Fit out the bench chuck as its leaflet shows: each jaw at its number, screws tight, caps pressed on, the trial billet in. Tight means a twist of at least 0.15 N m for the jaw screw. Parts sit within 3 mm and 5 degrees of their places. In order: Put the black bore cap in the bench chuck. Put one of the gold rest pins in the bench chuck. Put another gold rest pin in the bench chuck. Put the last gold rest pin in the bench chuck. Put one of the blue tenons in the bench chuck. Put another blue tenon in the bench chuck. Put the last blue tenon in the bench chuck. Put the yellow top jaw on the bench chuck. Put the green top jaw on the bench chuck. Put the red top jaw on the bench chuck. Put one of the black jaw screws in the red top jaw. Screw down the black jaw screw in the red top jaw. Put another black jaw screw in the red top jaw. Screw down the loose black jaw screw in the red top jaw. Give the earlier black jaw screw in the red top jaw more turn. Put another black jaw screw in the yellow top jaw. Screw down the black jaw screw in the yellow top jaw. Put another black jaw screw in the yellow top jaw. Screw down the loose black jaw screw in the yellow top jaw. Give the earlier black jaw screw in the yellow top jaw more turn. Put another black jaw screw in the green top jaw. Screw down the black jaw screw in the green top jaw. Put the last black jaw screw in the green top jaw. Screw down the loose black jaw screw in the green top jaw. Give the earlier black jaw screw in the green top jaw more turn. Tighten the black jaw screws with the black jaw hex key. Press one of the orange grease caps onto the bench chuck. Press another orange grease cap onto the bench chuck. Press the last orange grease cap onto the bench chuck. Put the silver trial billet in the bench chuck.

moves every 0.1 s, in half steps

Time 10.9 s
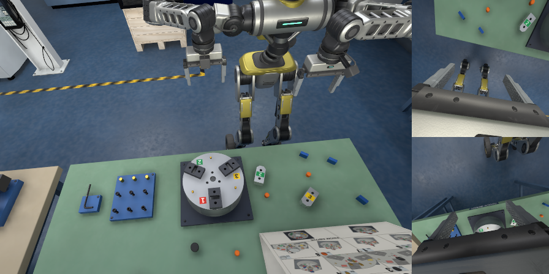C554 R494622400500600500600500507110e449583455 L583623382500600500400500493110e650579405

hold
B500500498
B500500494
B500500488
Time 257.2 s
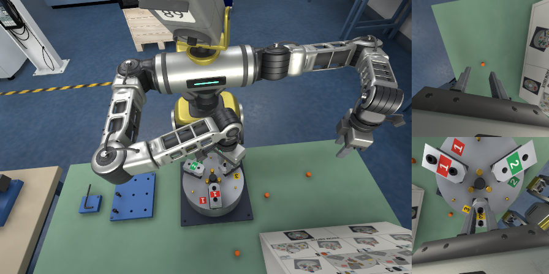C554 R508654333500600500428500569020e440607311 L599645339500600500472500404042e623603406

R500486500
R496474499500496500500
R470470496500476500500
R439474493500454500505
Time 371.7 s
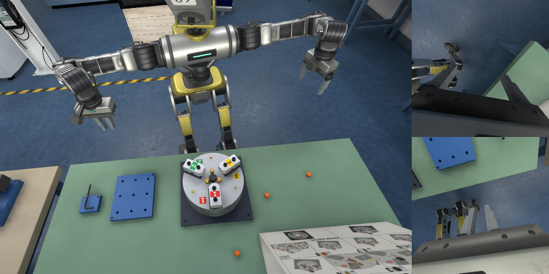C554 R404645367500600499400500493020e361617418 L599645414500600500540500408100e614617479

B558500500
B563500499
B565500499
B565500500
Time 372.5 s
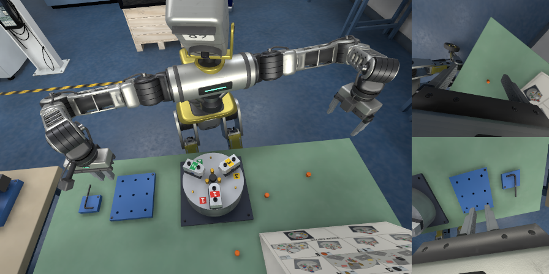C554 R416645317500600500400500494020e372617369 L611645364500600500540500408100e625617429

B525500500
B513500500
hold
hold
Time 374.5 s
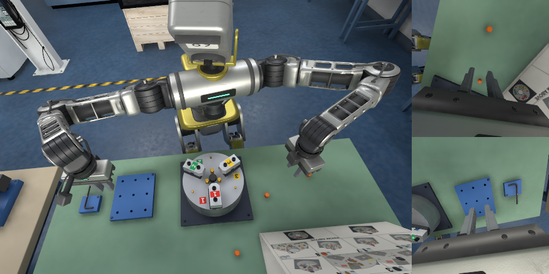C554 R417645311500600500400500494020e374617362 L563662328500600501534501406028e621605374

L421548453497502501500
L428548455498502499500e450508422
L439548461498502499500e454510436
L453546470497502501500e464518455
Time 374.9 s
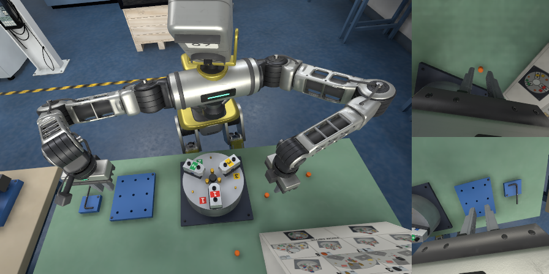C554 R417645311500600500400500494020e374617362 L548672320500600500533500406028e610607357

L469544479e473522468
L485536489e485518482
L497528497e496512494
L500518500500500500500
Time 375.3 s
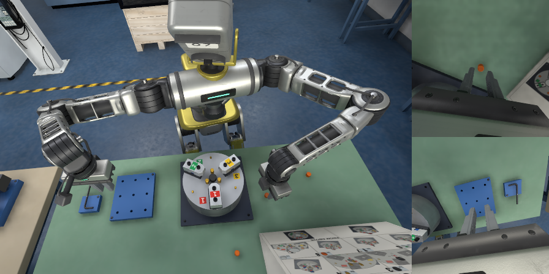C554 R417645311500600500400500494020e374617362 L545679318500600500533500405028e607611353

hold
hold
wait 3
L501500503
hold
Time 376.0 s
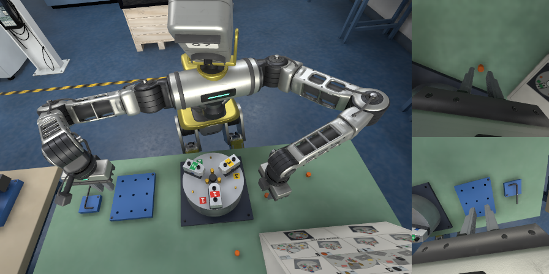C554 R417645311500600500400500494020e374617362 L545680318500600500533500405028e607611353

hold
hold
L500510500
L502520501
L502526501
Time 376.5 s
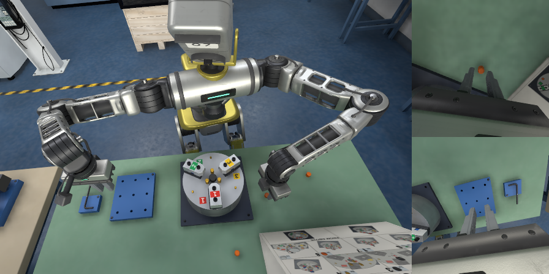C554 R417645311500600500400500494020e374617362 L545682318500600500532500405028e607612353

L500526500
L500520500
L500512500
L500506500
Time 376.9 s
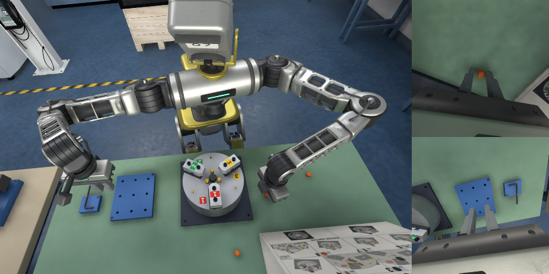C554 R417645311500600500400500494020e374617362 L545686318500600500533500405028e607614352

hold
hold
L500500500500500500472
hold
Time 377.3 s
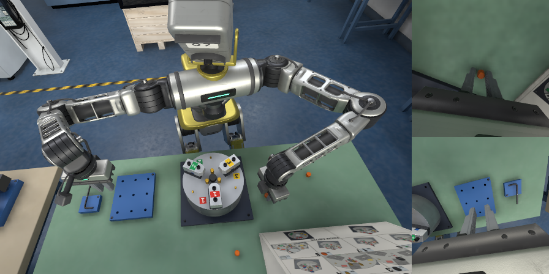C554 R417645311500600500400500494020e374617362 L545686318500600500533500405015e607614352

hold
hold
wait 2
L500488500
L498474499
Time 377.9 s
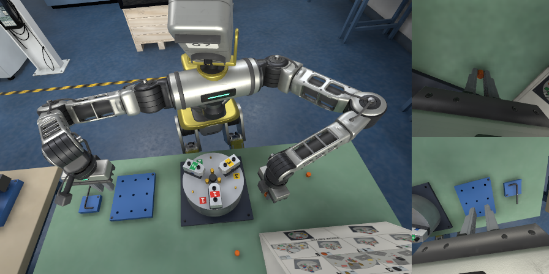C554 R417645311500600500400500494020e374617362 L545684318500600500533500405015e607614352

L485456499
L473444499
L456432498
L444426496
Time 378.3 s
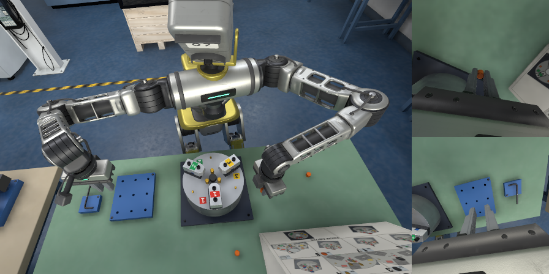C554 R417645311500600500400500494020e374617362 L538672318500600500533500405015e604609350

L435428498
L431434498e445460469
L431446498e444460473
L434458497e445470476
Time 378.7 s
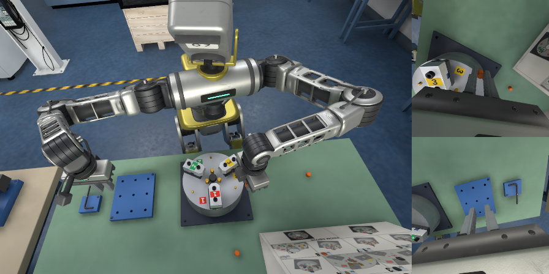C554 R417645311500600500400500494020e374617362 L524658317500600500532500405015e592600344

L442474498e452486478
L454490498
L473508498
L492520499
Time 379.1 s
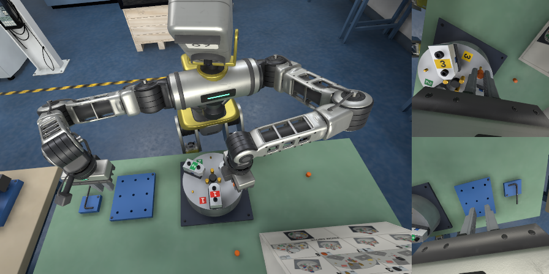C554 R417645311500600500400500494020e374617362 L515657317500600500533500405015e584599340

L500516500
hold
L500502500
hold
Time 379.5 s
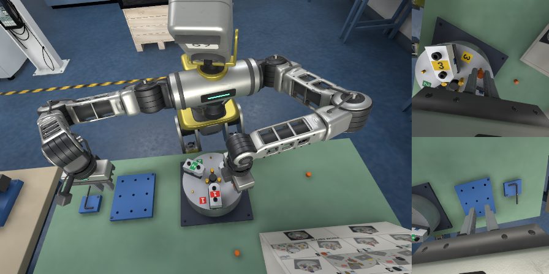C554 R417645311500600500400500494020e374617362 L515659317500600500533500405015e584600339

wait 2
L501500498
L503502499499500502500
L503508499
L502510501
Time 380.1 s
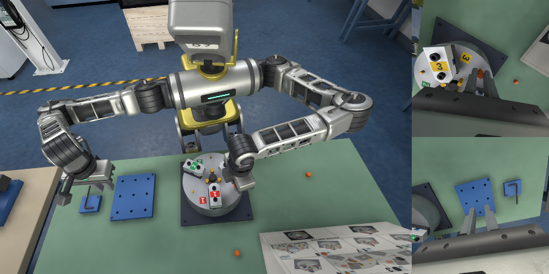C554 R417645311500600500400500494020e374617362 L516660317499600500533500405015e585600340

L500512500
L500512500
L500510500
hold
